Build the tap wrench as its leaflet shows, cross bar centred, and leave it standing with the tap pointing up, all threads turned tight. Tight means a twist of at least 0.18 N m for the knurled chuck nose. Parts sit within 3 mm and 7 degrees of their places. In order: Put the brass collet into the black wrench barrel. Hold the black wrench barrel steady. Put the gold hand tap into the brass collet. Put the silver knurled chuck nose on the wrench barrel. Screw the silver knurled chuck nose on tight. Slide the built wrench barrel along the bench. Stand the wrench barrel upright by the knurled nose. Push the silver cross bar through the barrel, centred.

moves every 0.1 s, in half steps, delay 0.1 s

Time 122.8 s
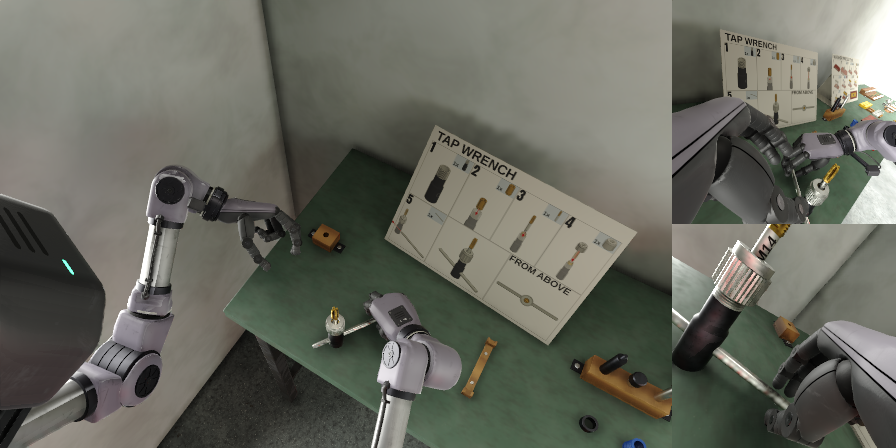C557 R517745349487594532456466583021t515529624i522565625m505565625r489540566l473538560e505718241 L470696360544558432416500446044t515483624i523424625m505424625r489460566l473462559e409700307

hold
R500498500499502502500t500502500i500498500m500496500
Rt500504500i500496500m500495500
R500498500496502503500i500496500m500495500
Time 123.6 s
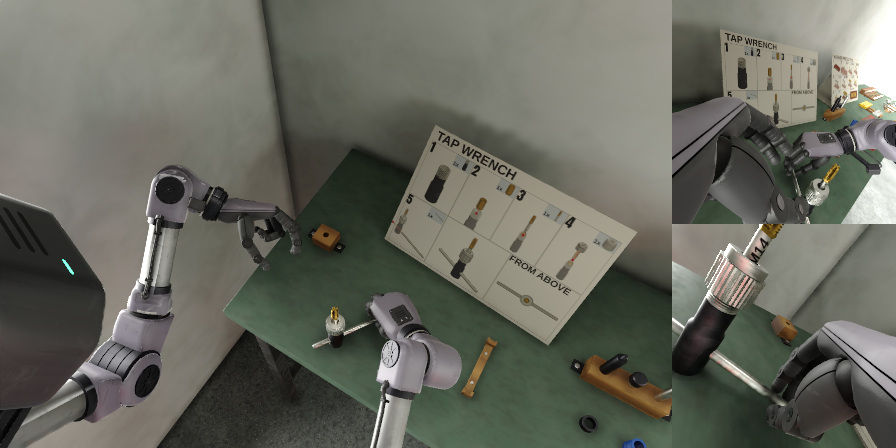C557 R517744349486594530459466585010t515534624i522559625m505557626r489540566l473538560e505718241 L470696360544558432416500446044t515483624i523424625m505424625r489460566l473462559e409700307

Ri500495500
Ri500495500
Rt500505499i500499499m500498499
Rt501510498i500498499m500496499r500501498l500500498
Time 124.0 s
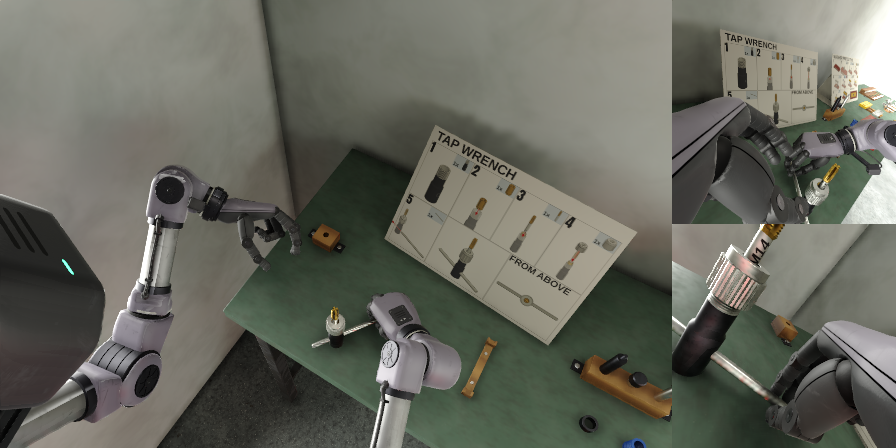C557 R516744349486594530459466585009t515532624i521555626m505556625r489540566l473538560e504718241 L470696360544558432416500446044t515483624i523424625m505424625r489460566l473462559e409700307

Rt501515496i500496498m500494498r500500497
Rt501512497i500494498r500500497l500500497
Rt501512496i499493497m500493497r500500497
Rr500500497l500500498
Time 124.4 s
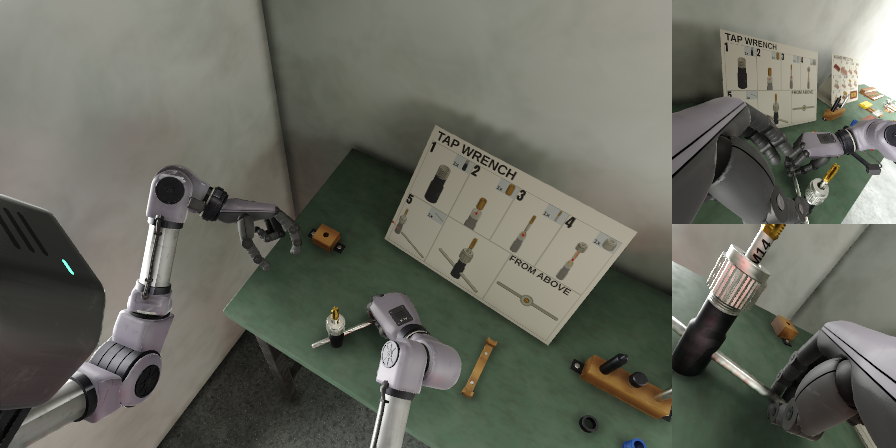C557 R516744349486594530459466585006t515535624i521556626m505555625r489540563l473538557e504718241 L470696360544558432416500446044t515483624i523424625m505424625r489460566l473462559e409700307

Rr500500497l500500498
hold
Rr500501497l500500498
R498498499
R491494495r500501498l500501498
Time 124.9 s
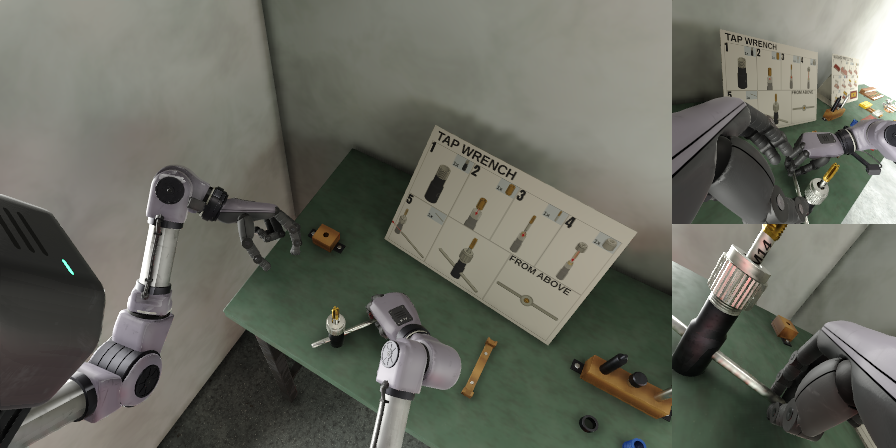C557 R516744349486594530459466585005t515535624i521555625m505554625r489540559l473538554e504718241 L470696360544558432416500446044t515483624i523424625m505424625r489460566l473462559e409700307

R482494491
R472496488r500501499l500501498
R469498486
R470500485
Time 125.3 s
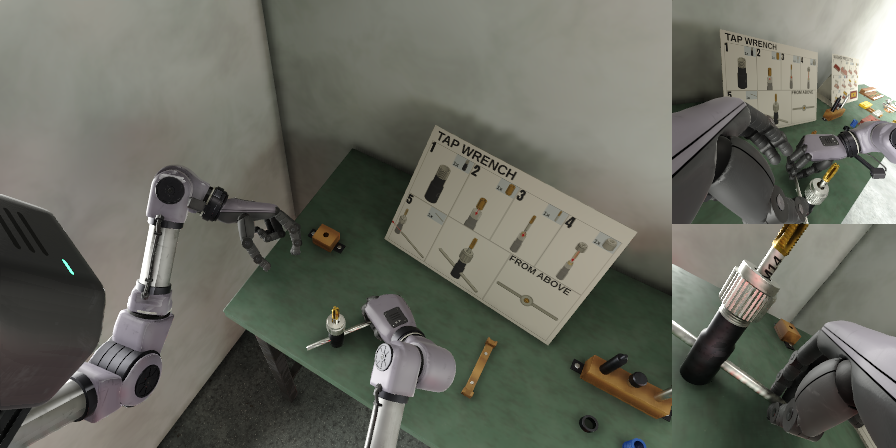C557 R513743347486594530459466585005t515534624i521555625m505554625r488542557l473539552e501719240 L470696360544558432416500446044t515483624i523424625m505424625r489460566l473462559e409700307

R471498486r500501499l500501499
R475500487
R481500493
R493500496499500502500
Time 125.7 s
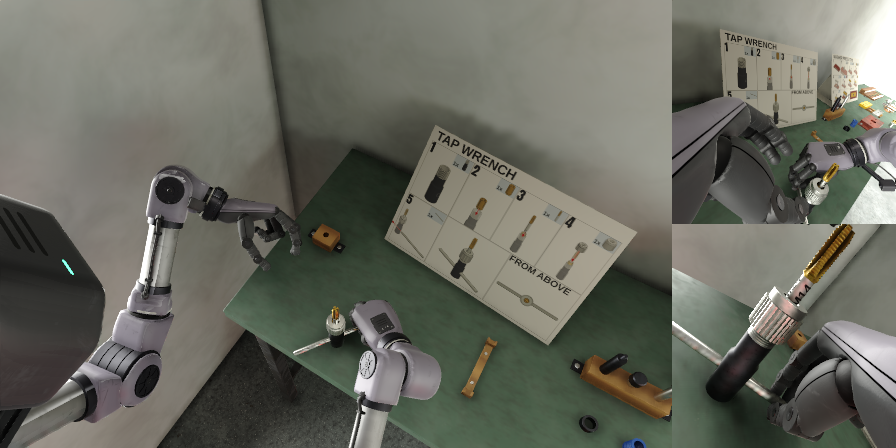C557 R507743344486594531459466585005t515534624i521555625m505554625r488543556l472540551e494720237 L470696360544558432416500446044t515483624i523424625m505424625r489460566l473462559e409700307

hold
hold
hold
Rt501510497i500495498
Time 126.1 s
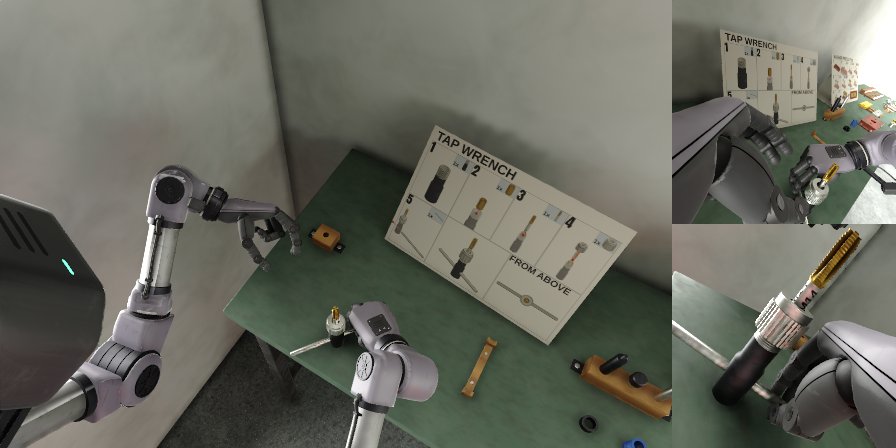C557 R506743344485594530459466585005t515534624i521555625m505554625r488543555l472540551e493720237 L470696360544558432416500446044t515483624i523424625m505424625r489460566l473462559e409700307

Rt501504499i500498499m500498499
Rt500499500i500501500m500501500
hold
Ri500501500m500501500
R501496498t500499500i500501500m500501500
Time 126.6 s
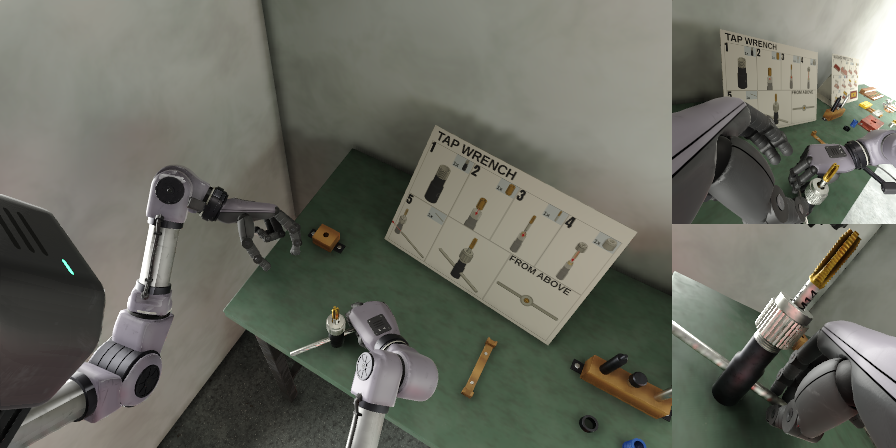C557 R506743344485594530459466585009t515533624i521556625m505556625r488543555l472540551e494720237 L470696360544558432416500446044t515483624i523424625m505424625r489460566l473462559e409700307

R504480497t500498500i500502500m500502500
R508464493500496500500t500494500i501507500m500507500r500499502l500499502
R514460489498486499500t500492500i501511500m500511500r500498506l500499504
R521462486500478500500t500490500i501512500m500513500r500497507l500498506
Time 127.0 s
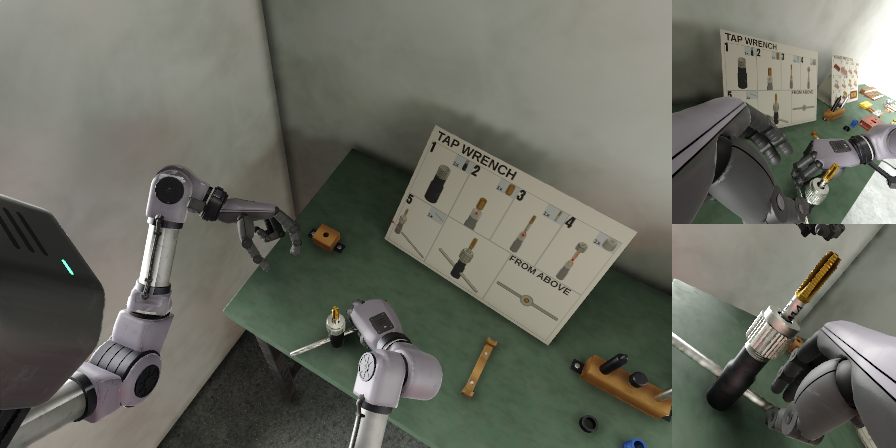C557 R507738342485594530457466584017t515529624i522561625m505560625r488542557l472539552e495720237 L470696360544558432416500446044t515483624i523424625m505424625r489460566l473462559e409700307

R526466484500470500500t500494500r500498506l500498505
R530470481500466500500t500498500r500499505l500499504
R529472483499466502500r500500503l500500503
R527472482499468502500
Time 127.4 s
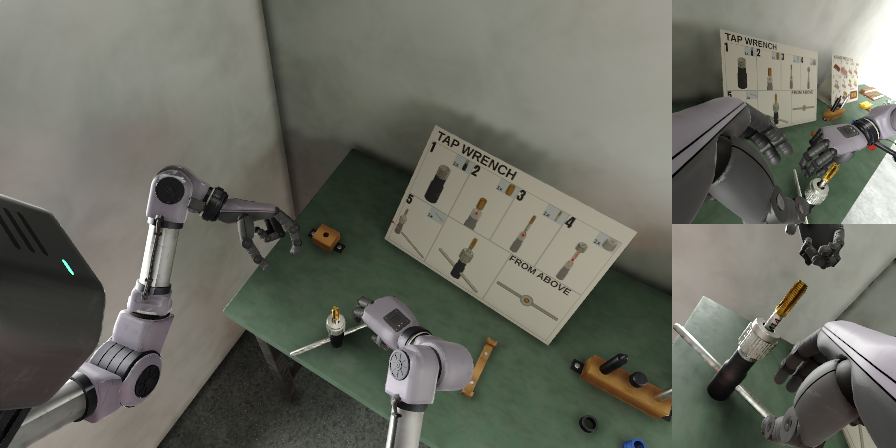C557 R512731339479594526440467572034t515522624i523571625m505571625r489540565l473537558e511717237 L470696360544558432416500446044t515483624i523424625m505424625r489460566l473462559e409700307

R517482488500480500500r500500501
R504494496500492500500
hold
hold
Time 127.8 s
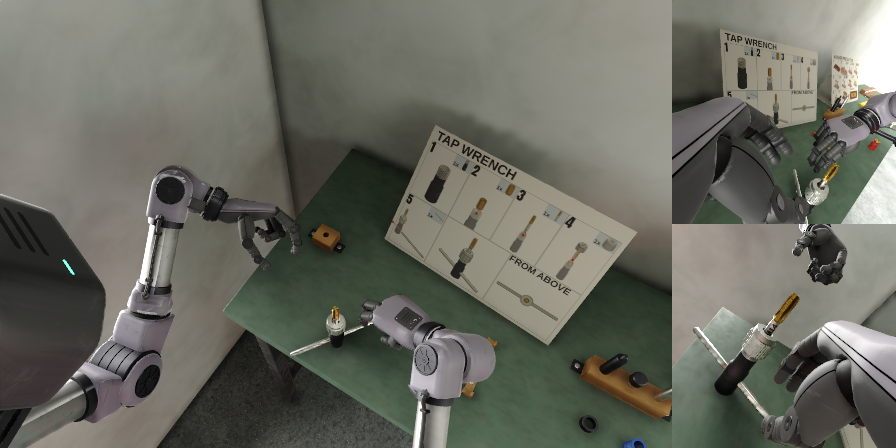C557 R515728337476594523431467565034t515522624i523571625m505571625r489540566l473538559e522713238 L470696360544558432416500446044t515483624i523424625m505424625r489460566l473462559e409700307

hold
hold
R500500500
hold
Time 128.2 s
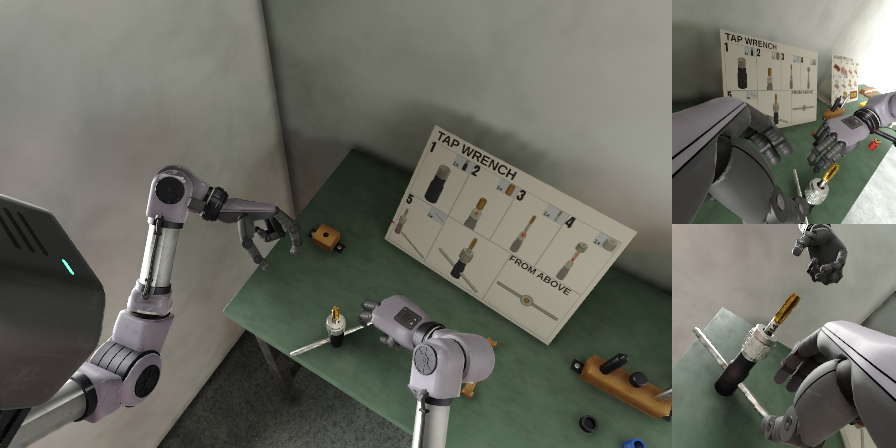C557 R515728337476594523431467565034t515522624i523571625m505571625r489540566l473538559e522713238 L470696360544558432416500446044t515483624i523424625m505424625r489460566l473462559e409700307

hold
hold
hold
hold
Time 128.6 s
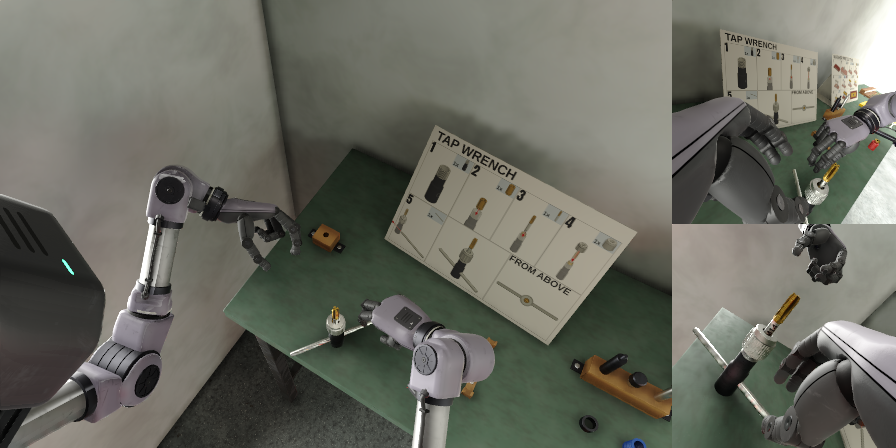C557 R515728337476594523431467565034t515522624i523571625m505571625r489540566l473538559e522713238 L470696360544558432416500446044t515483624i523424625m505424625r489460566l473462559e409700307

hold
hold
hold
hold
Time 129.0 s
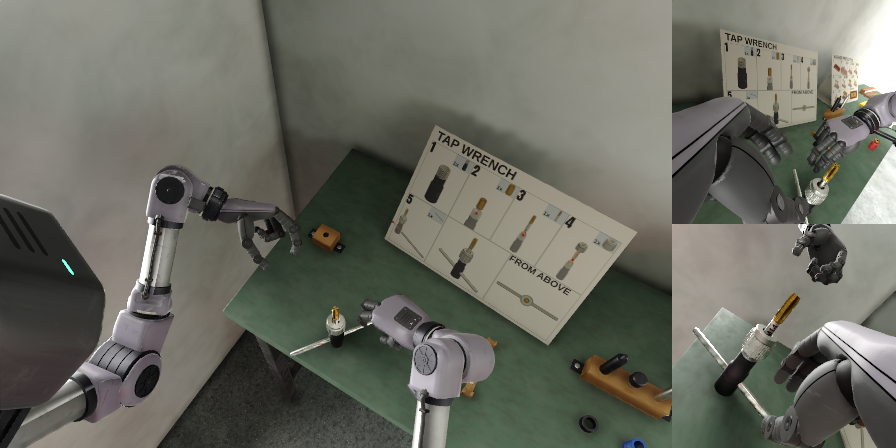C557 R515728337476594523431467565034t515522624i523571625m505571625r489540566l473538559e522713238 L470696360544558432416500446044t515483624i523424625m505424625r489460566l473462559e409700307

done
